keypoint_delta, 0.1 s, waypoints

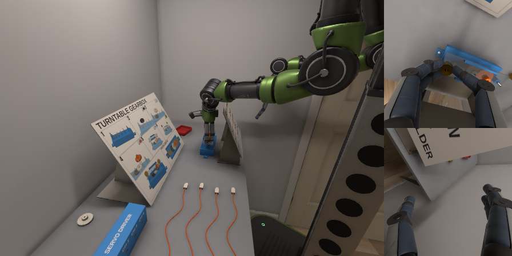R 312 261 921, -63 71 31, -63 -71 32, 126, tips 0 -75 146, 12 74 147, -12 74 147. L 75 357 721, 2 100 -1, -8 1 100, 14, tips 0 15 145, 12 -16 146, -12 -16 146. Base. Camera 443, 0 39 92, 100 -1 0

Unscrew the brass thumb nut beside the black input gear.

R499500499501500502502500503t500500500 L501501497494499488502499518t500488495i500508497m500507497 B500500500
